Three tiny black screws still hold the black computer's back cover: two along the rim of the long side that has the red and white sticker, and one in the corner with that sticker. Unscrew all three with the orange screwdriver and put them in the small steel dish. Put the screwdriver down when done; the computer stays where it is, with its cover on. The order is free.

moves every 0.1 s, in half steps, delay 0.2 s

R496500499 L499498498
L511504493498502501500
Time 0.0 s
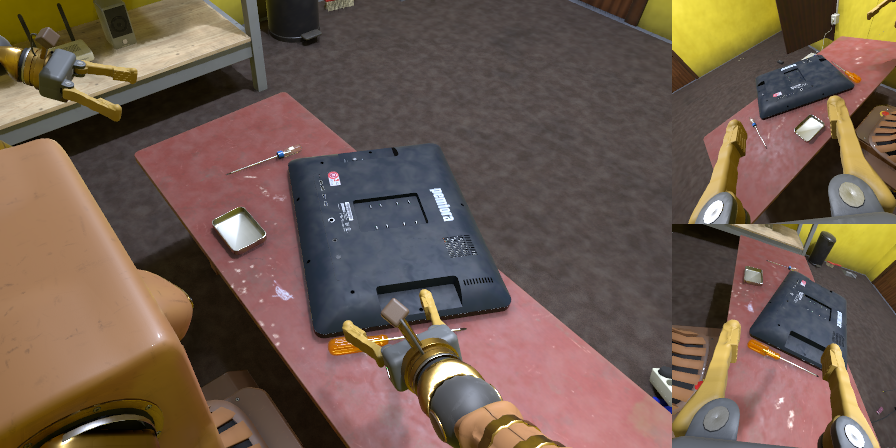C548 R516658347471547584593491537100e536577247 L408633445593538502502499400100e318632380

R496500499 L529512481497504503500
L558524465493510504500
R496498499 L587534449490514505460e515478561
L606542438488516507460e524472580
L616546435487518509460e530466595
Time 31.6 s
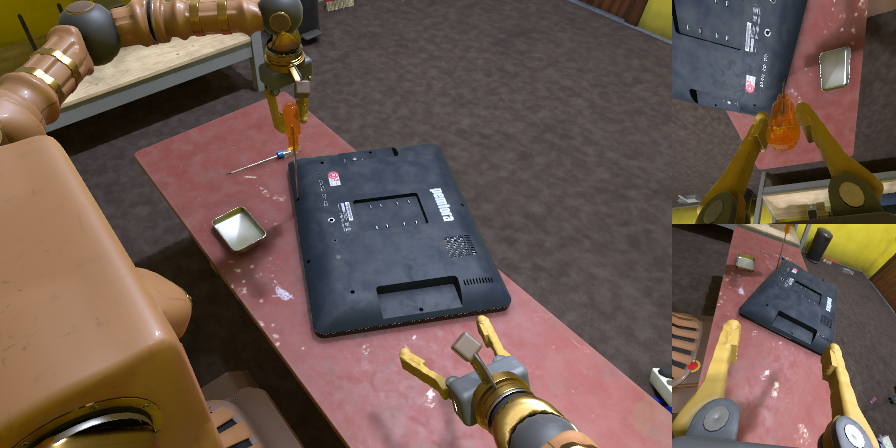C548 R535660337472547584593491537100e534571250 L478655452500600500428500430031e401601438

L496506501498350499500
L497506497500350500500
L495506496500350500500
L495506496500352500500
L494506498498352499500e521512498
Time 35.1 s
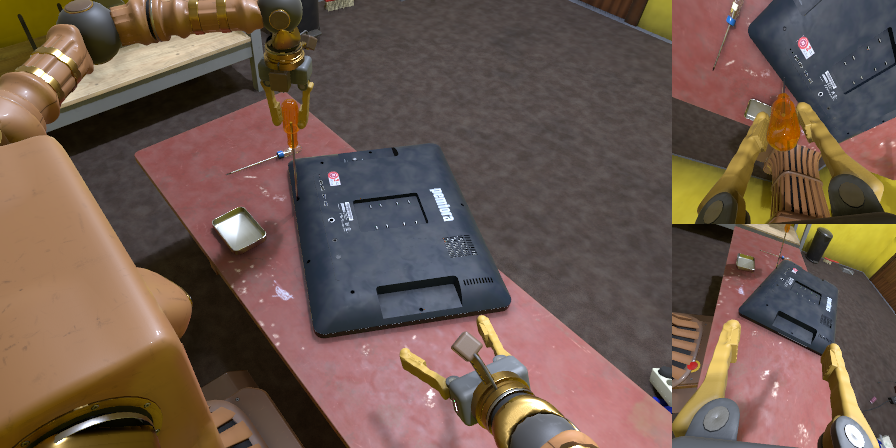C548 R535660337472547584593491537100e534571250 L477654452500600500595500468031e400601438

L499498498500646500500
L497498497500646500500
L497498497500646500500
L497498497500648500500
L499498498500648500500
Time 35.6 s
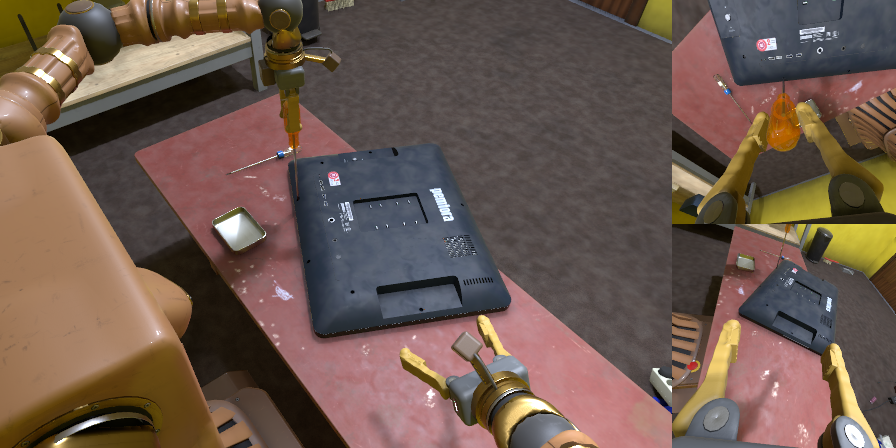C548 R535660337472547584593491537100e534571250 L477654452500600500521500402031e401601438

L498498499500648500500e524510497
L498498499500646500500
L496498499500646500500
L496498499500646500500
L497496497500648500500
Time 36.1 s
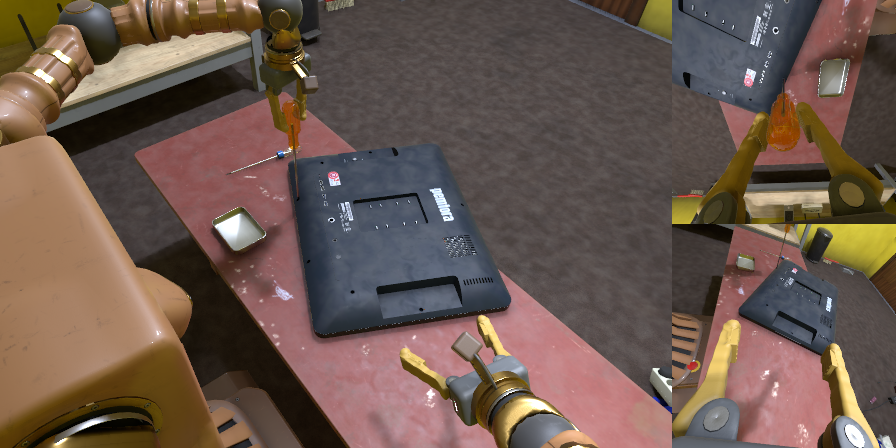C548 R535660337472547584593491537100e534571250 L477654452500600500426500433031e401601438

L499496498500648500500e524510497
L498498499500648500500
L498498499500646500500
L498500499500646500500
L499498498500646500500
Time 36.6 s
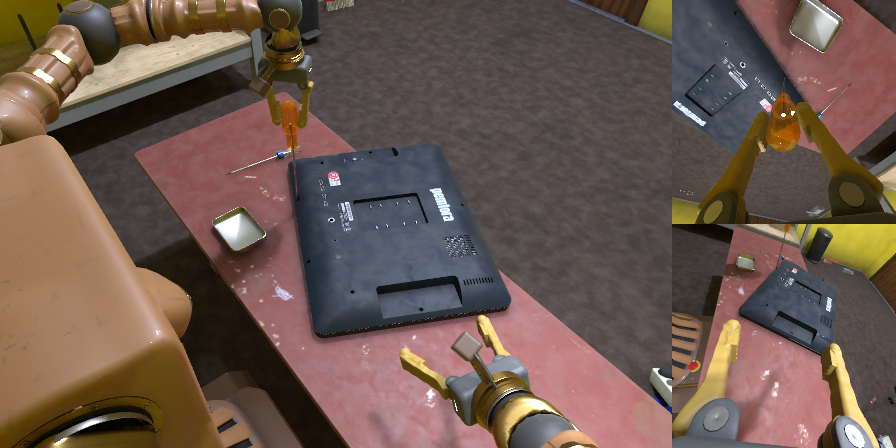C548 R535660337471547584593491537100e534571250 L477654452500600500405500531031e400601438

L499498498500640500500
L499498498500602500500
hold
hold
hold
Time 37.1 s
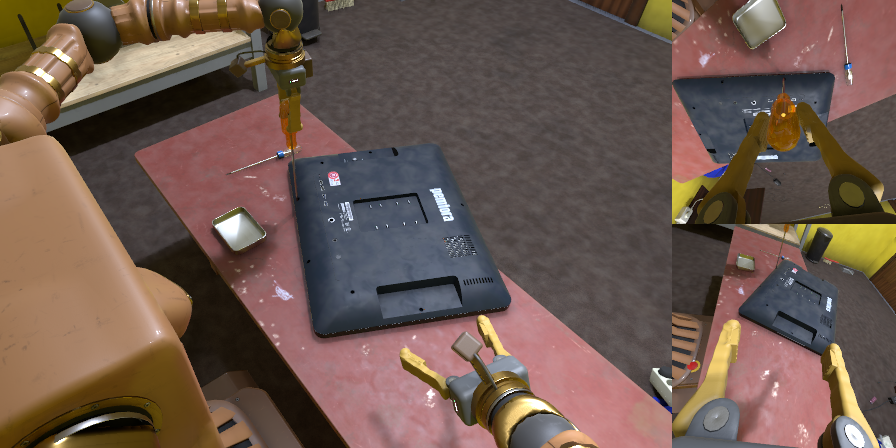C548 R535660337472547584593491537100e534571250 L478654452500600500467500594031e401600438

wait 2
L494498498501502498500
L496500499
L496504501
L498510499
hold
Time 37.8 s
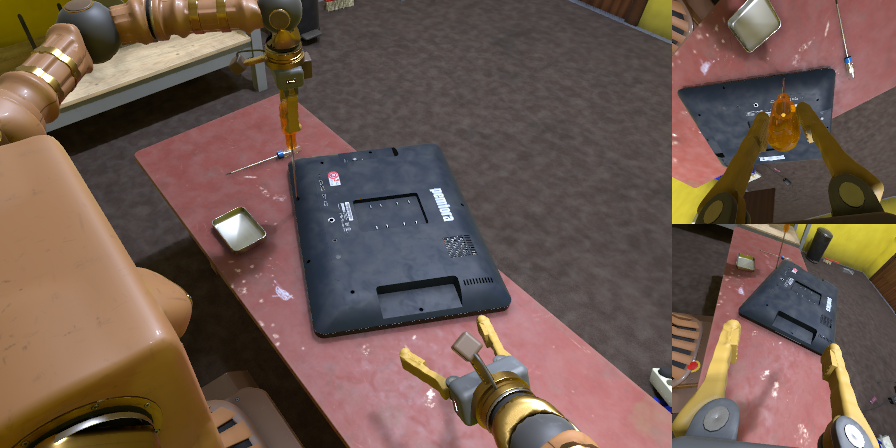C548 R535660337472547584593491537100e534571250 L477655452500600500472500596031e400600438

L497506495500492500500e528516498
L497504495500454500500e526516497
L497504495500408500500
L497504495500374500500
L497504495500358500500
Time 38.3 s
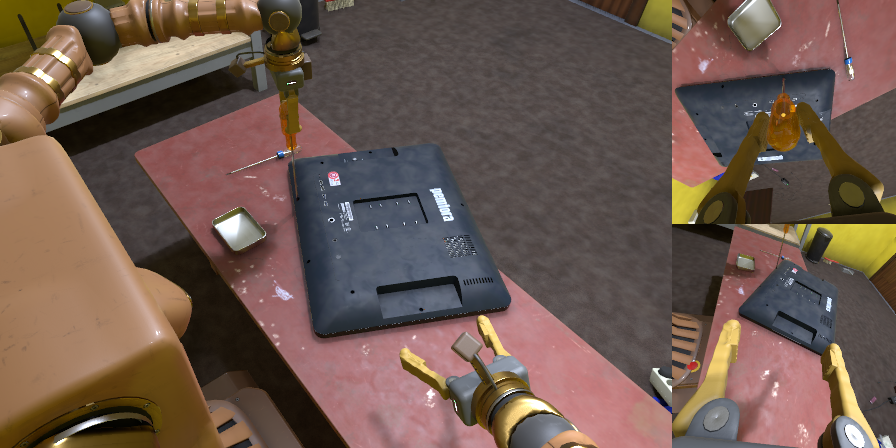C548 R535660337472547584593491537100e534571250 L477655452501600500466500594031e400601438

L497504497498354499500
L498504499498352499500e526510497
L498504499498350499500
L498504499498350499500
L499504496500352500500
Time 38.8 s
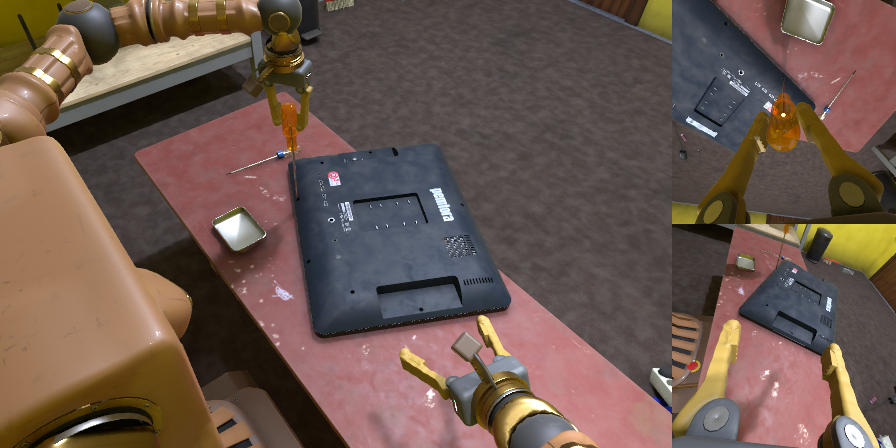C548 R535660337472547584593491537100e534571250 L477655452500600500404500528031e400601438

L499504498500352500500e524510497
L499504498500352500500
L495506496501350498500
L495506496501350498500
L495506496501352498500e519514499
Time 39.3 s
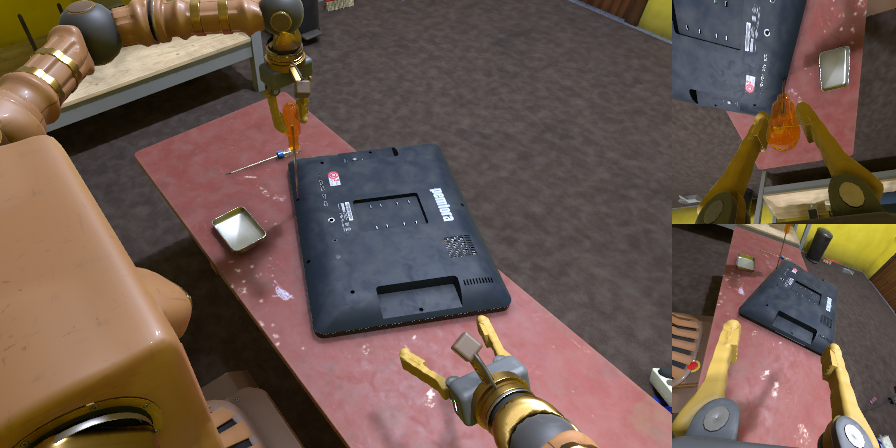C548 R535660337472547584593491537100e534571250 L478655452500600500428500431031e401601438

L499506498500352500500
L499506498500352500500
L499506498500352500500
L498506499500352500500
L496506499500352500500e521512498
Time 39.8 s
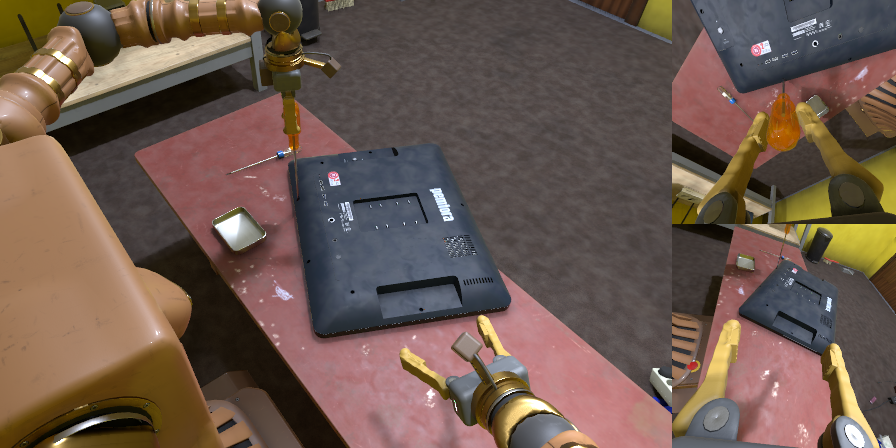C548 R535660337472547584593491537100e534571250 L478655452500600500524500403031e401602438

L497506497500350500500
L497506497500350500500
L497506497500352500500
L496506501498352499500
L496506499498352499500e520512498
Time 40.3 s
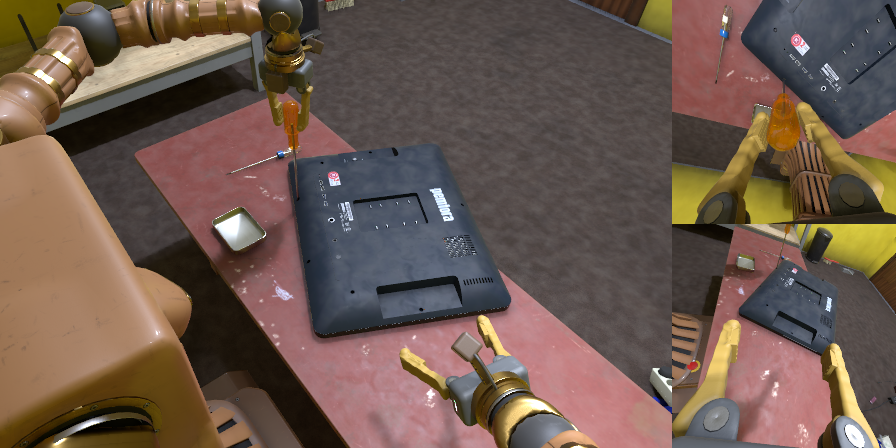C548 R535660337472547584593491537100e534571250 L478655452500600501596500472031e401602438

L496506499498350499500
L497506495500352500500
L497506495500352500500
L497506495500360500500
L496506499498398499500
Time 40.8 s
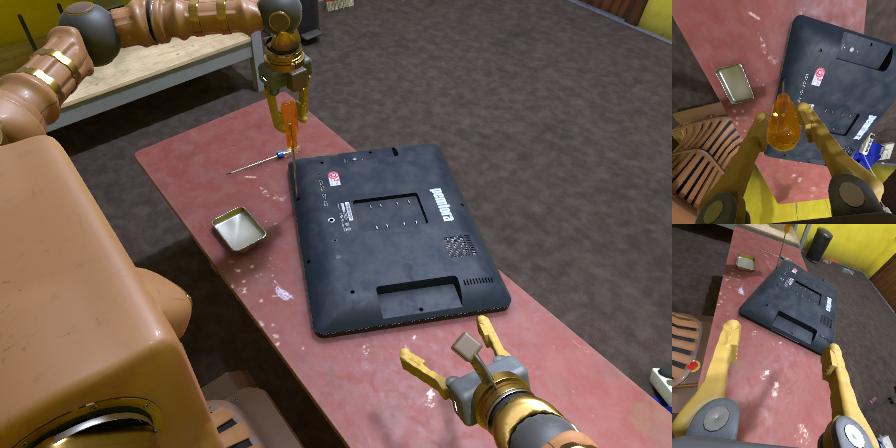C548 R535660337472547584593491537100e534571250 L477655452500600500572499569031e400602438

L496506499498442499500
hold
hold
hold
hold
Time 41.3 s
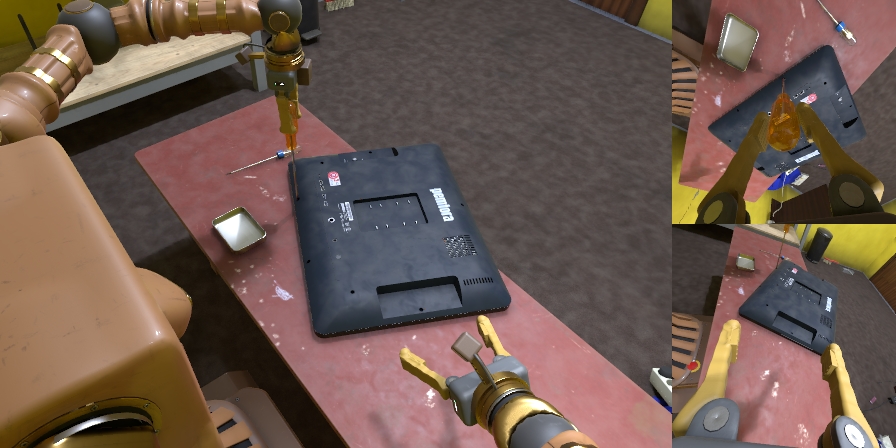C548 R535660337472547584593491537100e534571250 L477655452500600500516499599031e400601438

L497498497
L497492497500508500500
L497490497500546500500e526508497
L496490499500592500500e526510497
L496494499500626500500e526510497
L498498499500640500500
